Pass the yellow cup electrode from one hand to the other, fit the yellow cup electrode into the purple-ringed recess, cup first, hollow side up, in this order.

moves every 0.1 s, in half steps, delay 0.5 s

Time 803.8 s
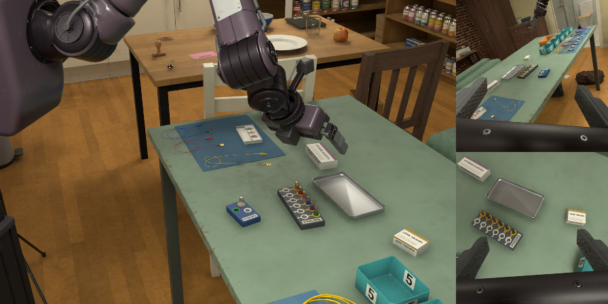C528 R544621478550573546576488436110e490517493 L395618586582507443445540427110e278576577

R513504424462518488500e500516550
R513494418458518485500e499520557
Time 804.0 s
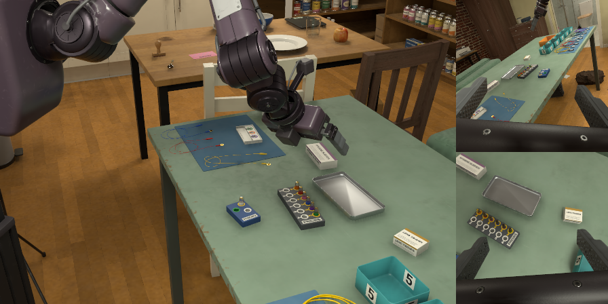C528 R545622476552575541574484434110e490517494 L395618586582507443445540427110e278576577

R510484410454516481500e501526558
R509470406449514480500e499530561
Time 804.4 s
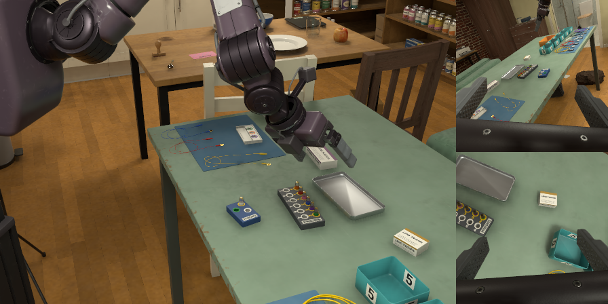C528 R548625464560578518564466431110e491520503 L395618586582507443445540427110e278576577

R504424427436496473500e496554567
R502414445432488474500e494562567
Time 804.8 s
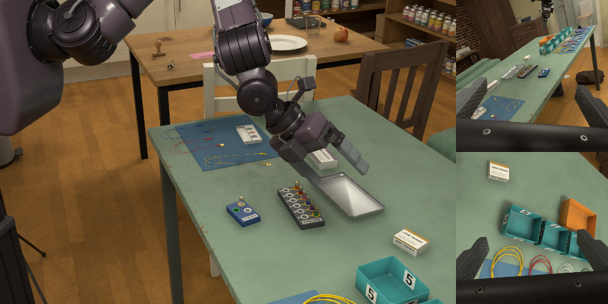C528 R551620444571568484550435443110e491527515 L395619586582507443445540427110e278576577

R507410509420464489500e491574545
R511422527417460496500e496576531
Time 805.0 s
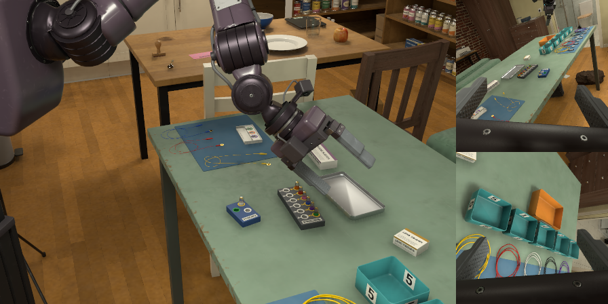C528 R551613435577556469543419461110e491533522 L395619586582507443445540426110e278576577

R515440539418458504500e496572521
R514460551419458510500e497564512
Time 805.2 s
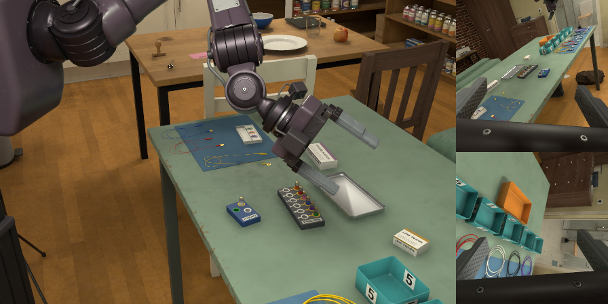C528 R552604430583539461536408486110e491541529 L395618586582507443445540426110e278576577

R511478557421458513500e497562506
R505500562423458517500e498558502
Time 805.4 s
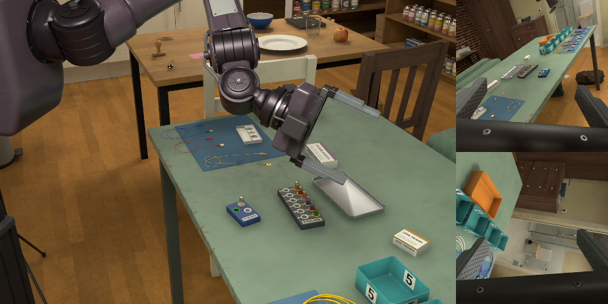C528 R552596430588527461532406509110e490545532 L395619586582507443445540426110e278576577

R499518561428458520500e500556498
R490532555434460524500e496556496
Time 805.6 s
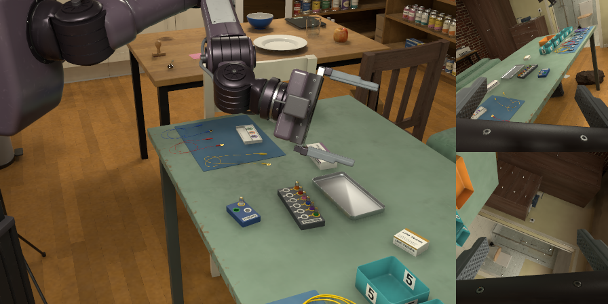C528 R554586434595512471526417550110e490559536 L395618586582507443445540427110e278576577

R485542546439464525500e495552495
R480550537442468525500e495548493
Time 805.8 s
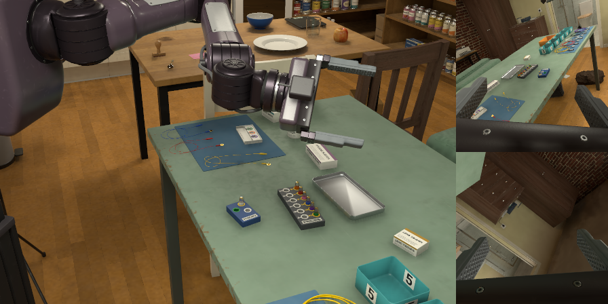C528 R555583438598510480521432571110e490563537 L395618586582507443445540427110e278576577

R477554527449472526500e495546491
R474552517457476525500e493542491
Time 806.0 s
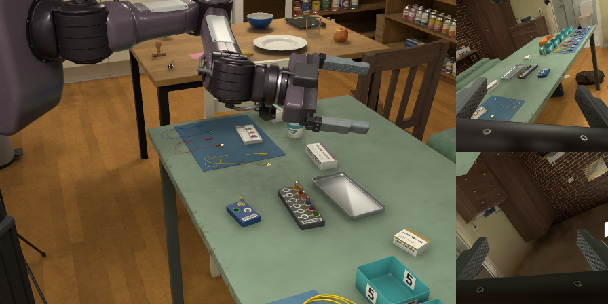C528 R556583447599515496509464593110e490574536 L395619586582507443445540427110e278576577

R475546509462478523500e493536491
R474540503468482520500e495530491
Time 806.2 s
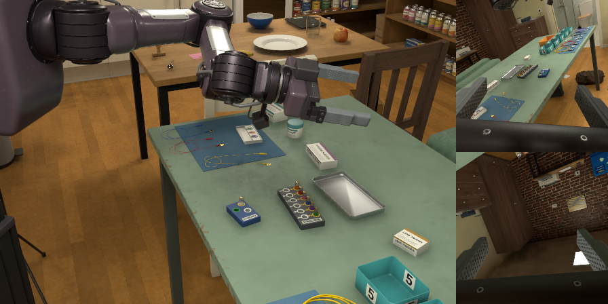C528 R555587453597524505498489599110e489580536 L395618586582507443445540427110e278576577

R478534499474486517500e495528493
R481524496481490512500e495522495
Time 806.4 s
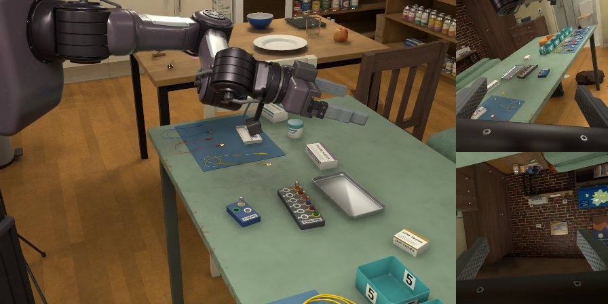C528 R553594457593536510486510599110e489585534 L395619586582507443445540427110e278576577

R487516495487494510500e496516496
R492508497e496510498
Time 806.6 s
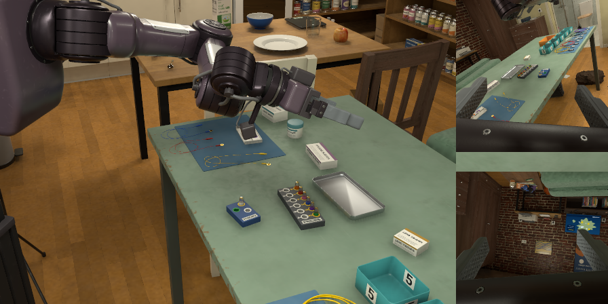C528 R550599459588546511476524594110e488589533 L395618586582507443445540427110e278576577

hold
hold
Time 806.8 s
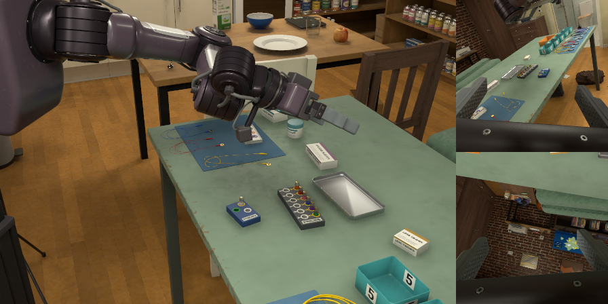C528 R548604460584554510468532589110e488591532 L395619586582507443445540427110e278576577

hold
hold
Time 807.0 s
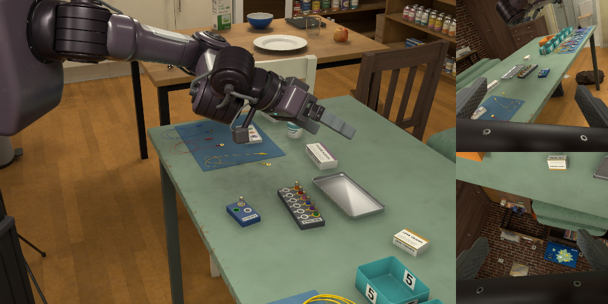C528 R546606459581558509464537586110e488593532 L395619586582507443445540427110e278576577

hold
hold
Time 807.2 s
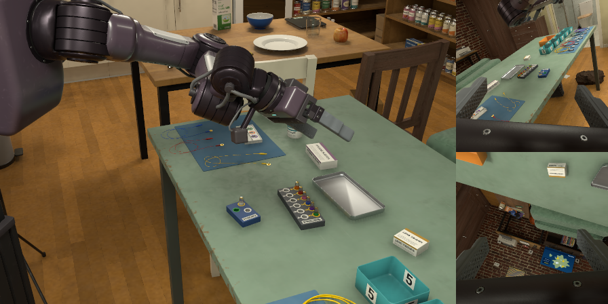C528 R546607459580559509463538585110e488593532 L395619586582507443445540427110e278576577

R496496496
hold
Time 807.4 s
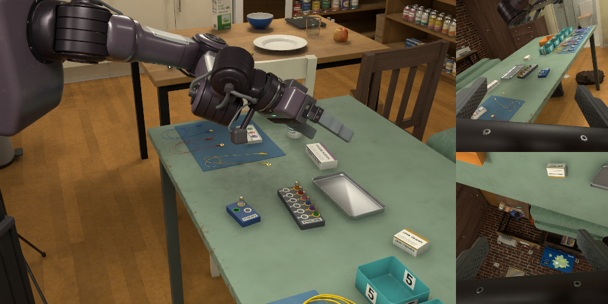C528 R546607459580559509463538585110e488593532 L395618586582507443445540427110e278576577

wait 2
R495504505496496500460 L500500498500498500460
R492508517490492501460 L504502496498496502460
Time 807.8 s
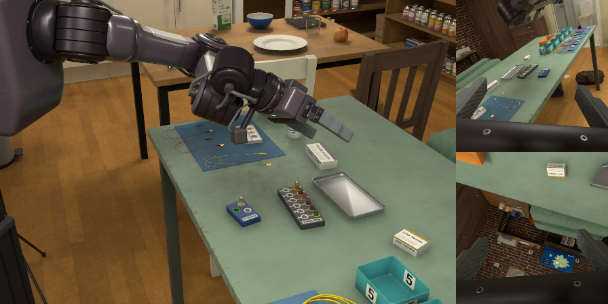C528 R546607459580559509463537585110e488593532 L395619586582507443445540427110e278576577

R488516536482486500460 L505504493499492506460
R484526550474480499500e444534537 L509506493497490510460
R480528557472478499500e425552533 L509506491497488510460
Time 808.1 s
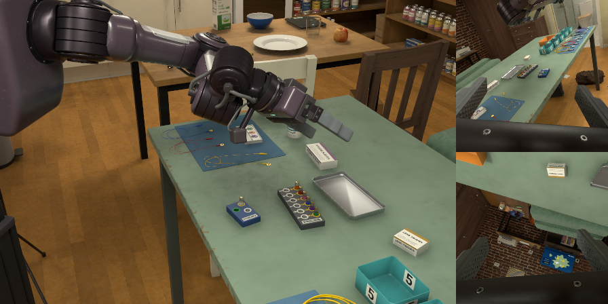C528 R546607459580559509463537585110e488593531 L395619586582507443445540427110e278576577

R480530557472476501460e421558527 L509506491497488510460
R480530555472476501460e411570512 L509506491497488510460
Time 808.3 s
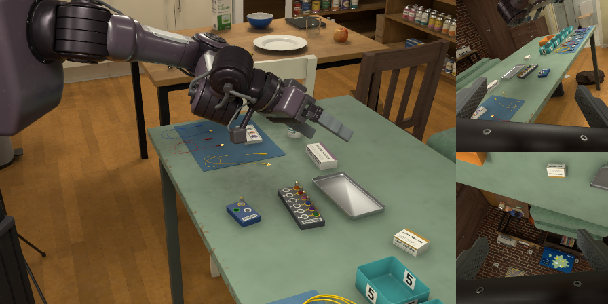C528 R545607460580560509461539583110e487593533 L395619586582507444446540426110e278576576

R482528554470478501460e401586493 L511506491497488508460
R482528556470478501460e389598467 L511506491497488508464
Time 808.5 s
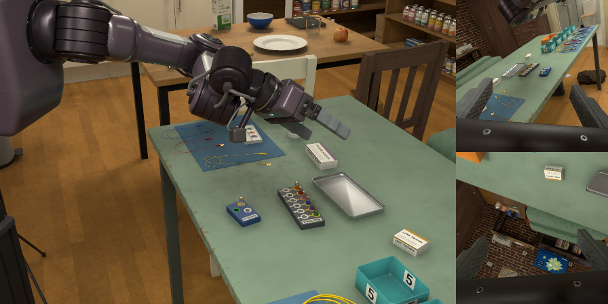C528 R544610465579560509456546577103e481596537 L396619585584509447447538424082e277576576

R484528554472476501473e388602441 L511506491497488510500
R484528552474476501500e399598411 L511506491497488510500
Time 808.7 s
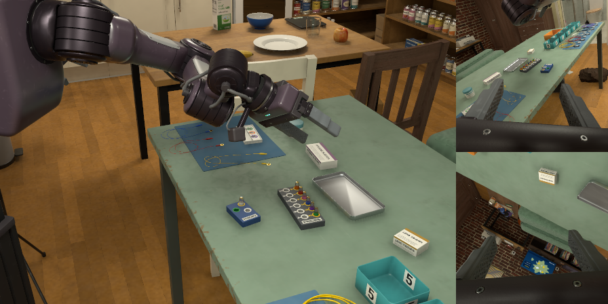C528 R543612470579561509452552570082e477599539 L397620585585511449449535422070e277576575

R484526550474478499500e415590379 L509506491497490510500
R485526548476480499500 L509506491497490508500
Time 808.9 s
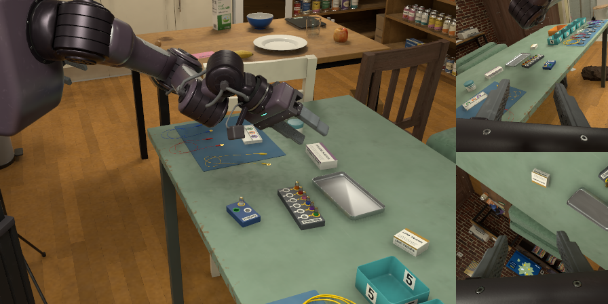C528 R541616476577563509445559559053e467606541 L398621584587514453451532419048e276576574

R487526548478480501500 L509506491497490508500
R487526548478480501500 L511506491497490508500
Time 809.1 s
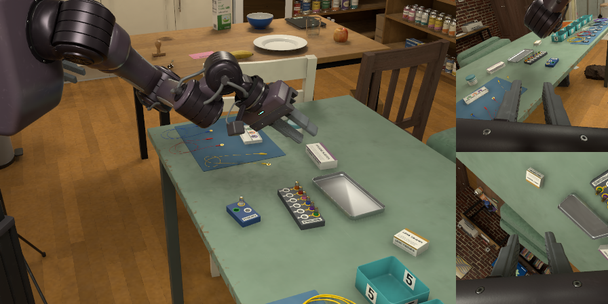C528 R539619483576564507440565547024e456617537 L400622583589517457454530416019e275576574

R486526552474478501500 L511508493497488510500
R484530556472476503500e526482342 L511508491497488510500
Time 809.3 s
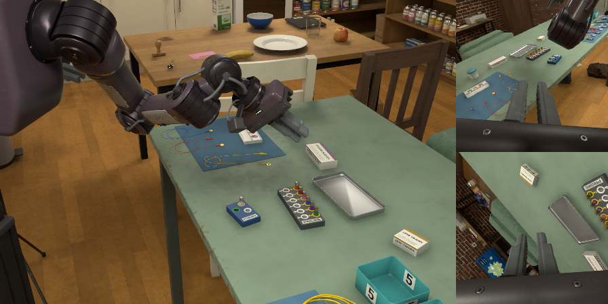C528 R537623490575566507436570531011e440633521 L401623582590520461457526413012e274576573

R485528558474476501500e544472378 L511506493497488510500
R485528558472476501500e557472417 L511508493497488510500
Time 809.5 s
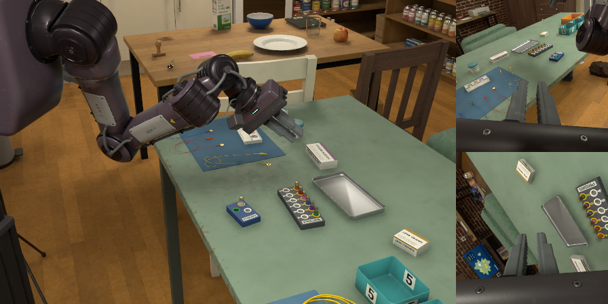C528 R535626496574567506434572520011e434640501 L402624581591523465460523412012e274576573

R487528558472476501500e560474449 L511508493497488510500
R485528558472476501500e559476467 L509508491497490510500
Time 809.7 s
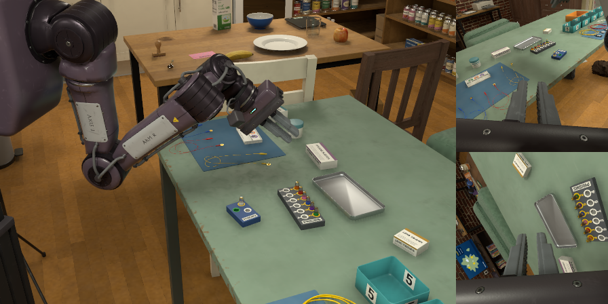C528 R534628500574567505433573511011e434641489 L403624581591525467462522410012e274576573

R482528556472476501500 L509506489497488510500
R482528556472476501500 L509506489497488508500
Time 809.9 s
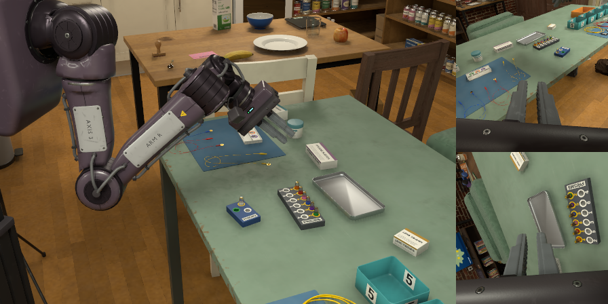C528 R532632507572569504431572494011e439637465 L405625580591529472466518408012e274576573

R484526556472476501500 L509508491497488508500
R484526556472476501500e547494523 L509508491497488510500
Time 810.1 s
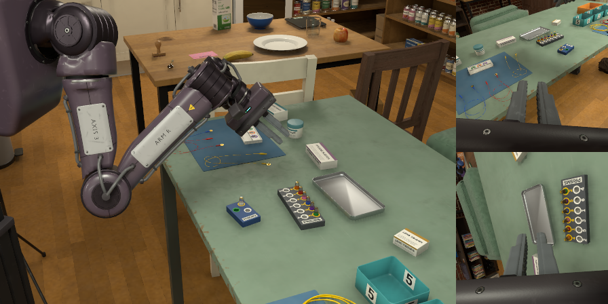C528 R530636514572569502432571480011e445634458 L406626579591532476469516406012e274576573

R482528556470476501500e550488516 L509508491497488510500
R482528554470478501500e552486518 L509506491497488510500
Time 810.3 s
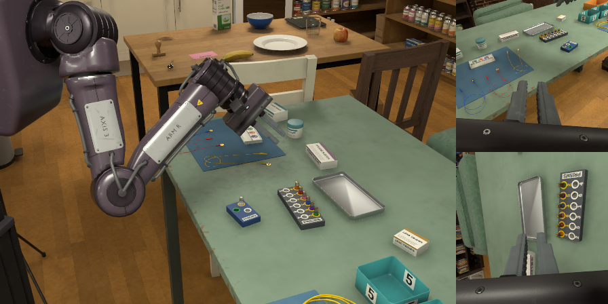C528 R528639520571570501434567466011e451632457 L407627578591536479473514405012e274576573

R484526554472478501500e549486526 L509506491497488510500
R482528554472476501500e541492540 L509506491497488510500
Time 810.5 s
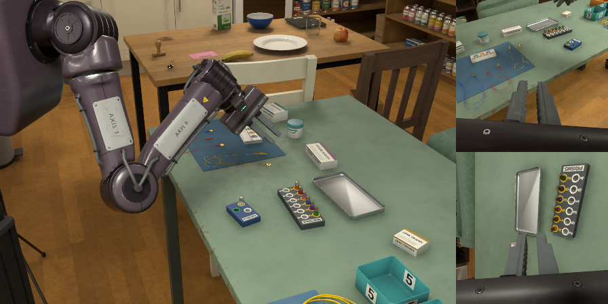C528 R527642527571570500438563453011e456632459 L408628577591539483477512403012e275576574

R482528556472476501500e532500551 L509508491497488510500
R482528556472476501500e525502558 L507508491495488511500
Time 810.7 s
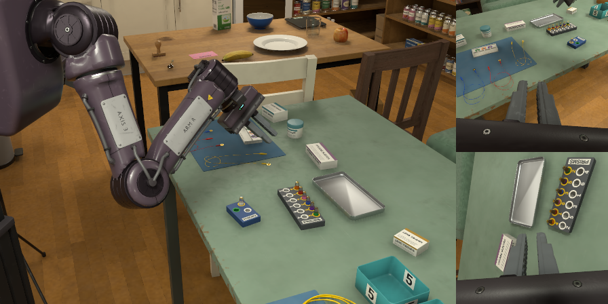C528 R525646533571571498442556441011e461630461 L410629577590542487481510402012e276577575

R482526556472476501500 L507506491495488511500
R484526554472478501500 L507506489497488510500
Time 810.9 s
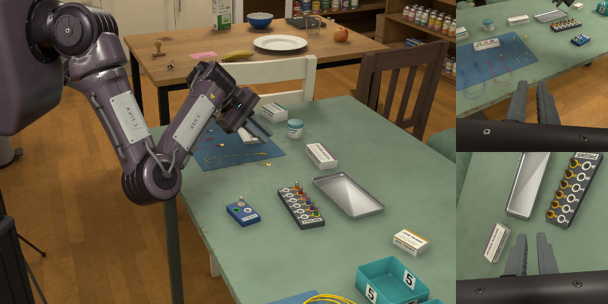C528 R524648538571571496446550433011e464630462 L411630576589545489484508402012e277577575

R484530554472478501500 L509508489497488510500
R486538556472476501500 L509508489497488510500
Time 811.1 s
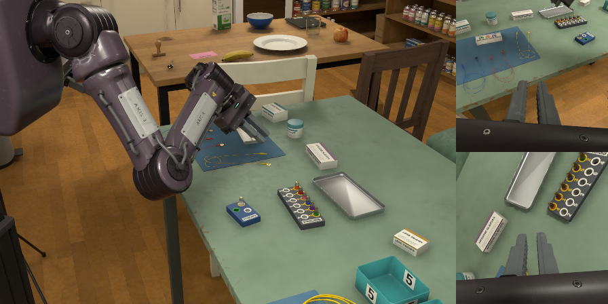C528 R522652546571571494454540421011e470629469 L412631575587549494489506401012e279577577

R492552555474476501500 L509506491497488510500
R501560544478480501500 L507506491497490508500
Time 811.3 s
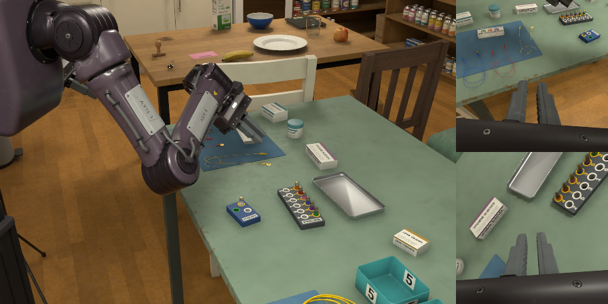C528 R520655551571570493459533415011e471629472 L413632574586552496493504400012e280577578

R511560523486488502500 L505506491499492506500
R515552506 L503504494499494506500
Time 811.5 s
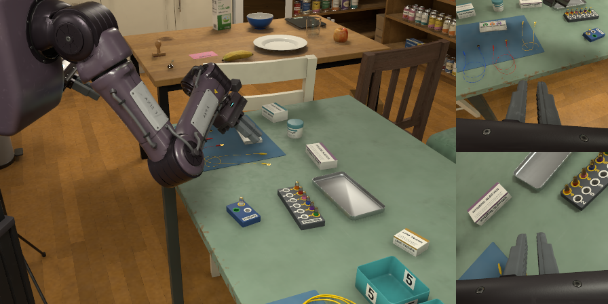C528 R518659558571570491468520407011e474629482 L414633573583556500498502400012e283577580

R512536499500498502500 L501500494498496504500
R506518497 L500500496500496502500
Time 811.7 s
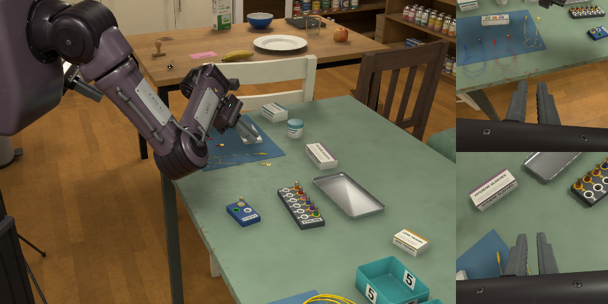C528 R517664565572569489477509403011e478627489 L415634572581559503503501400012e286577582

R500506498500500500500
L498500498500500500500
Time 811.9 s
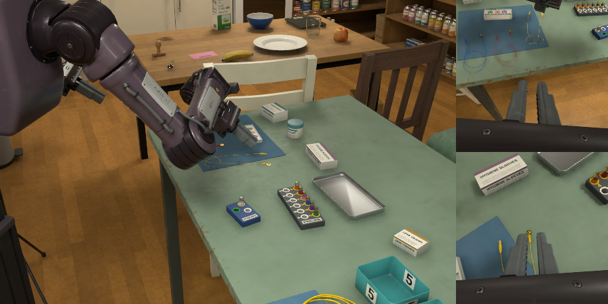C528 R518671570573568489483501401011e482623493 L416635572579562505506500400012e289578583

hold
hold
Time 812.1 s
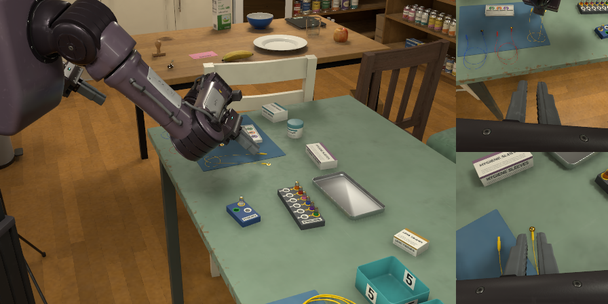C528 R520676570572568488484500401011e484621494 L417635571577563507509500400012e290577584

hold
L498498498
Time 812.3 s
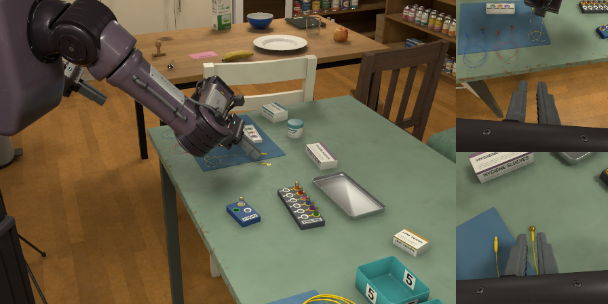C528 R521678570572568489484500401011e485620495 L417635571577564508510500400012e291578585

L496496498
hold
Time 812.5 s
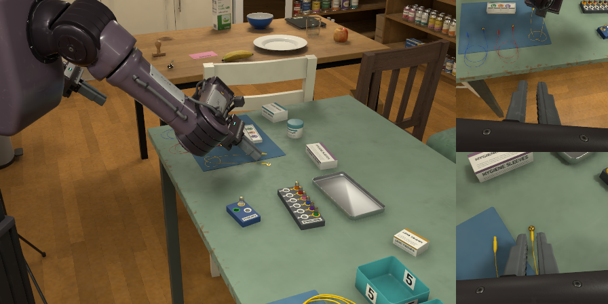C528 R521678570572568488484500401011e485620495 L417635571577564507510500400012e291578585

hold
R502504498 L498500496
R505510495
